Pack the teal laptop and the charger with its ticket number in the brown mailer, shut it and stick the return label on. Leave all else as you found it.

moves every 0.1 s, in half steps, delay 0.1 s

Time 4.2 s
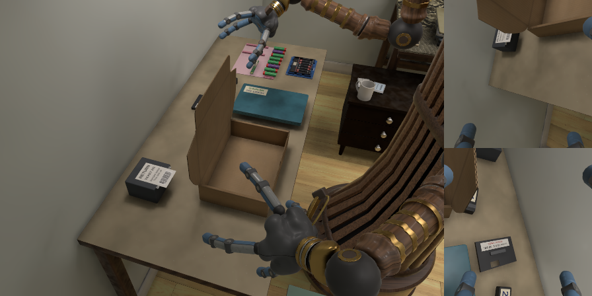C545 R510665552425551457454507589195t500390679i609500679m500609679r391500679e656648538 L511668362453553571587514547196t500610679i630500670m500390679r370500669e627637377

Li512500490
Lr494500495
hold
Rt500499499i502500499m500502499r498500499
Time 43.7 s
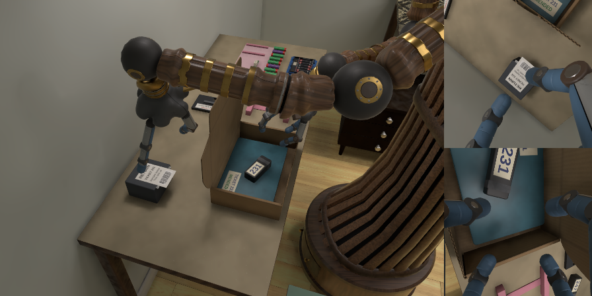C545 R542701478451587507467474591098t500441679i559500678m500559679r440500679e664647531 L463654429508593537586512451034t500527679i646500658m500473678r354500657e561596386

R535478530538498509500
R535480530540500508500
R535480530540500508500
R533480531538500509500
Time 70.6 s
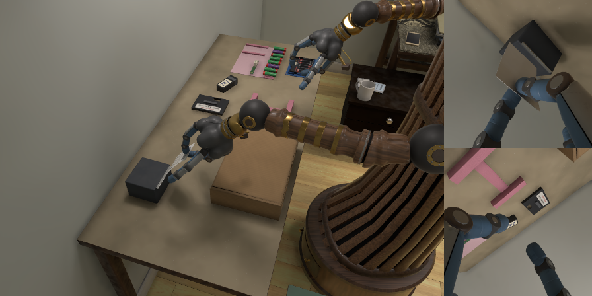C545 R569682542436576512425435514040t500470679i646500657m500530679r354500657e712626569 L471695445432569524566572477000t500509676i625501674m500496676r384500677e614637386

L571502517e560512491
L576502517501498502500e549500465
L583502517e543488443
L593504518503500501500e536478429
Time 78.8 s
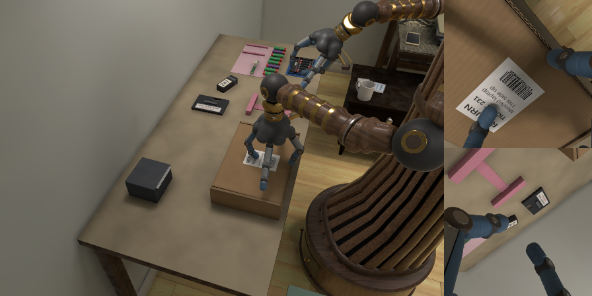C545 R569682542436576512425435514040t500470679i646500657m500530679r354500657e711626569 L538717457507600498595493469099t500561679i643500660m500443677r354500657e597627379

Lm500485503
Lm500485503
L497506499m500485503
L492506502
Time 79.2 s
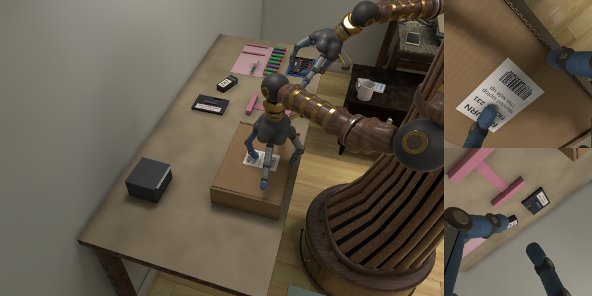C545 R569682542436576512425435514040t500470679i646500657m500530679r354500657e711626569 L538717457506600498595493469102t500561679i644500660m500440678r354500657e597627379

L484506505m501485502
L476506507e470490516
L476508507m501485502
L497508499
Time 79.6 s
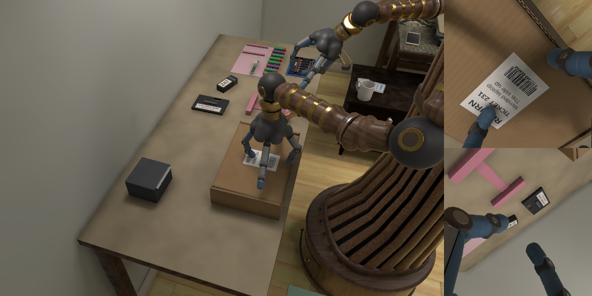C545 R569682542436576512425435514040t500470679i646500657m500530679r354500657e711626569 L535716458506600498595493469103t500561679i644500660m500439678r354500657e594626381

L523508491
L543508486m500486502
L552510482
L558512481m500501501
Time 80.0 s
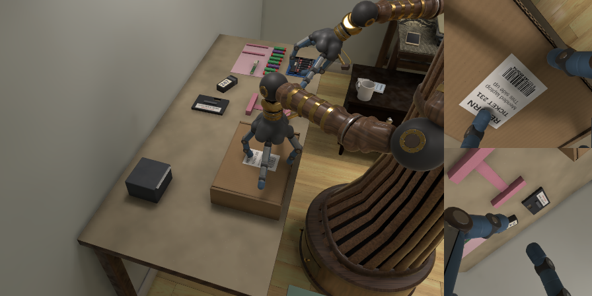C545 R569683542437576512425436514040t500470679i646500657m500530679r354500657e711626569 L537716457505600498595495469117t500561679i644500660m500425680r354500657e597626378

L556510480m500511501
L546510483m500518501
L534510486m500521501
L521508492m499523500
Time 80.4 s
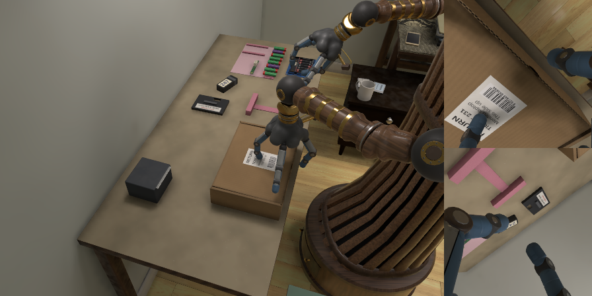C545 R569682542436576512425435514040t500470679i646500657m500530679r354500657e711626569 L547717454504600499595496469123t500561679i644500660m500419679r354500657e606628373

Lm499523499
Lm499519499
Lm500516499
L508506498
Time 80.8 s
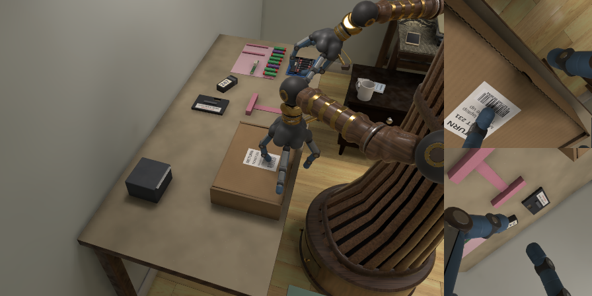C545 R569682542437576512425435514040t500470679i646500657m500530679r354500657e711626569 L549717453505600498595495469102t500561679i644500660m500440679r354500657e606628372

L514506496m500505500
L519506493m500502500
L523506491m500499500
L521504492m500497501
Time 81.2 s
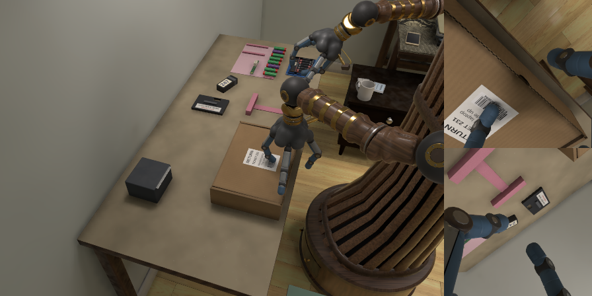C545 R569682542437576512425435514040t500470679i646500657m500530679r354500657e711626569 L551717453506600498595494469095t500562679i644500660m500447678r354500657e607628371

L515504493m500496501
Lm500496501
Lm500496501
Lm500496501
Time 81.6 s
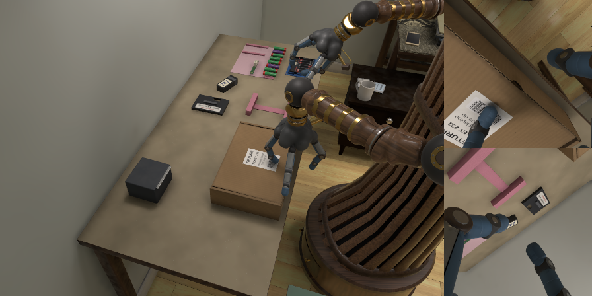C545 R569682542437576512425435514040t500470679i646500657m500530679r354500657e711626569 L554717452506600498595493469100t500562679i644500660m500443678r354500657e609628370

L502504499t500501500m500494501
L498492501t500507500m500487501
L494478501t500512500m500478501
L490470504t500516500m500479500
L490470504t500517500m500483500e483490499
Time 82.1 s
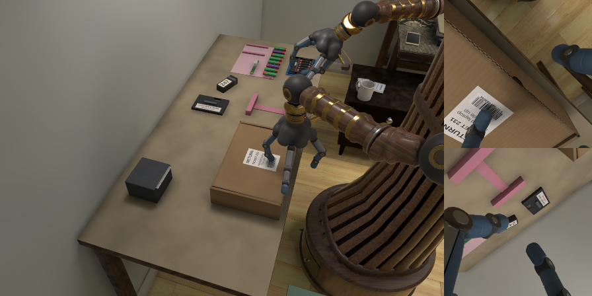C545 R569682542437576512425435514040t500470679i646500657m500530679r354500657e711626569 L553714452507600497595492469124t500571679i644500660m500427679r354500657e608628370

L495480503t500518500m500485500
Lt500517500m500485500
Lt500515500m500483499
Lt500517500m500483500
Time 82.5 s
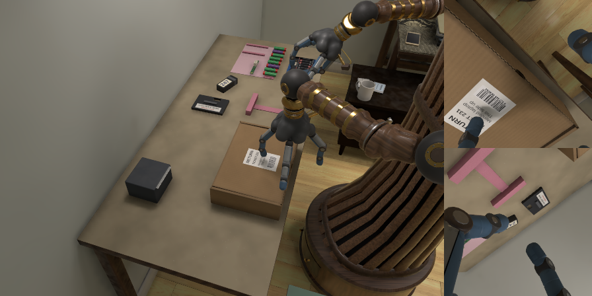C545 R569682542437576512425435514040t500470679i646500657m500530679r354500657e711626569 L552711452508600497595492469167t500593679i644500660m500407679r354500657e606626370

L502498499t500514500m500486500
Lm500492500
Lt500504500
Lt500501500
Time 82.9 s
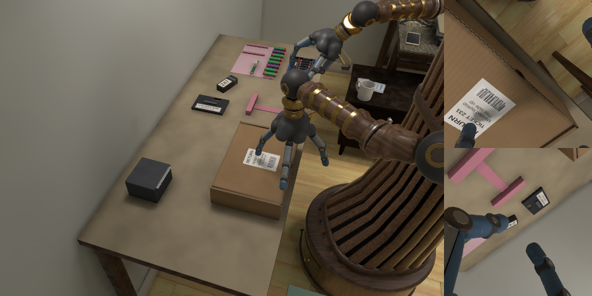C545 R569682542437576512425435514040t500470679i646500657m500530679r354500657e711626569 L551711452508600497595492469196t500609679i644500660m500390679r354500657e606626370

hold
Rt500495500m500505500 L501498497501502502500
Rt500489500m500511500 L498494489503502505500
Rt500485500m500516500 L496488479505502511500
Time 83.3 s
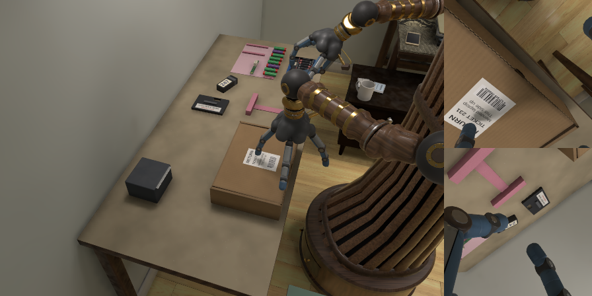C545 R569682542437576512425435514045t500467679i646500657m500532679r354500657e711626569 L551710452507600498594493468196t500610679i644500660m500390679r354500657e606626370

Rt500483500m500518500 L494480466506502517500
Rt500483500m500518500 L489472455509504523500
Rt500483500m500518500 L484466444511504526500
Rt500483500m500519500 L483462438513506529500
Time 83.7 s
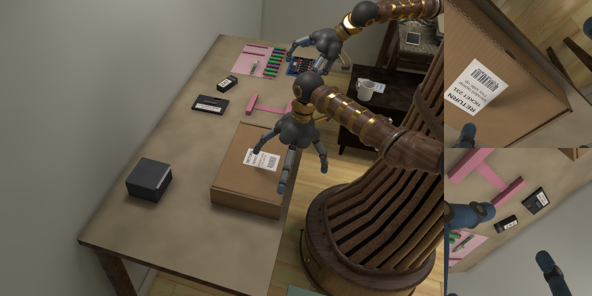C545 R569682542436576511425435514087t500446679i646500657m500553679r354500657e711626569 L548706444493600503594508466196t500610679i644500660m500390679r354500657e612623360

Rt500483500m500519500 L483462438514506531500
Rt500482500m500519500 L483462438514506531500
Rt500482500m500518500 L483462438513506532500
Rt500482500m500518500 L482462436513506532500
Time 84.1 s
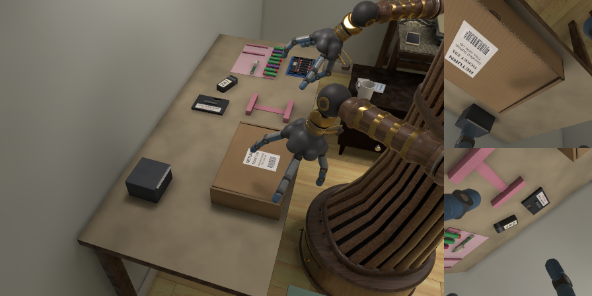C545 R569682541436576512425435514132t500424679i646500657m500576679r354500657e711626569 L543697430470594514587533464196t500610679i644500660m500390679r354500657e627614343

Rt500483500m500518500 L481464439514506531500
Rt500482500m500518500 L484466444514506531500
Rt500483499m500518499 L486470450512504528500
Rt500487500m500514499 L490476461508502521500
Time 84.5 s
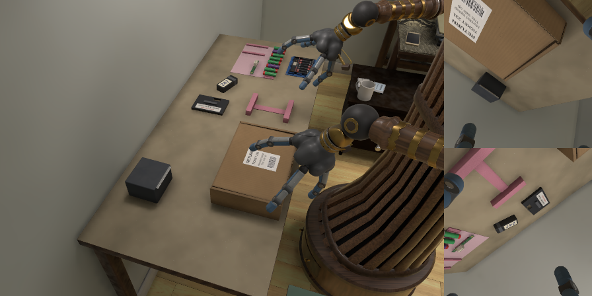C545 R569682541436576512425435514179t500400679i646500657m500598680r354500657e711626569 L539689417450583525575556465196t500610679i644500660m500390679r354500657e644604332

Rt500493500 L493484474504502514500
Rt500497500 L496490486502502508500
L498494497502500503500
L501498502
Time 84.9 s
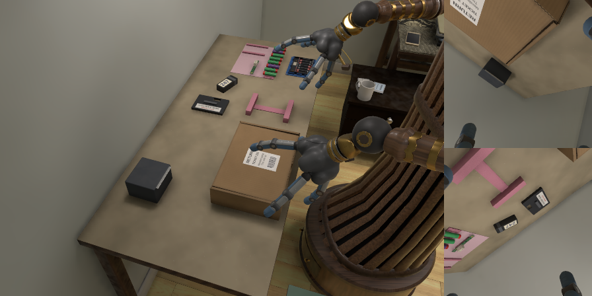C545 R569682541436576512425435514195t500390679i646500657m500610678r354500657e711626569 L537686412443577528569564465196t500610679i644500660m500390679r354500657e652600329

hold
hold
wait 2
L500498504
hold
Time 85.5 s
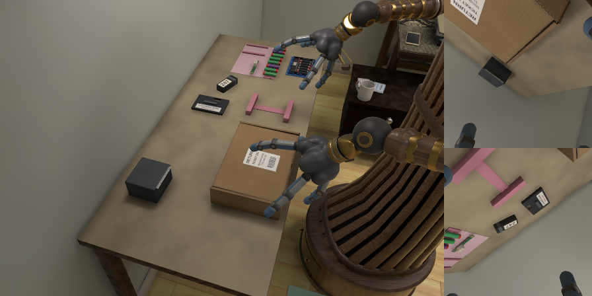C545 R569682541437576512425435514195t500390679i646500657m500610678r354500657e711626569 L537686412443577528569564466196t500610679i644500660m500390679r354500657e653600329

hold
hold
hold
hold
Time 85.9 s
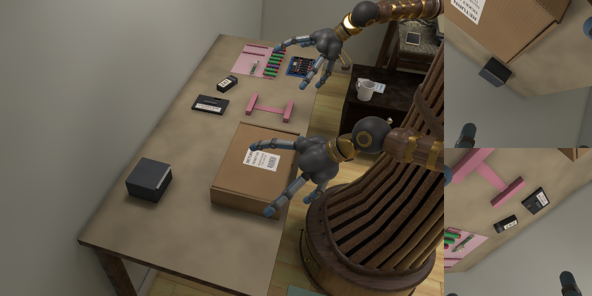C545 R569682541437576512425435514195t500390679i646500657m500610678r354500657e711626569 L536686412443577528569564466196t500610679i644500660m500390679r354500657e653600329

hold
hold
hold
hold
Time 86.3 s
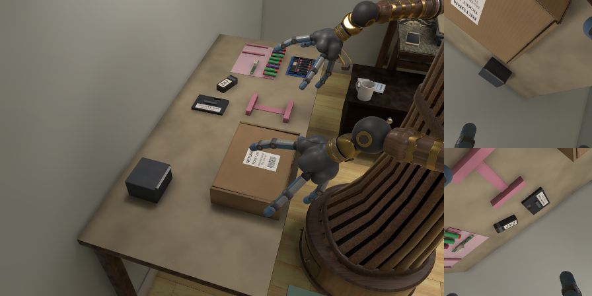C545 R569682541437576512425435514195t500390679i646500657m500610678r354500657e711626569 L536686412443577528569564466196t500610679i644500660m500390679r354500657e653600329

done
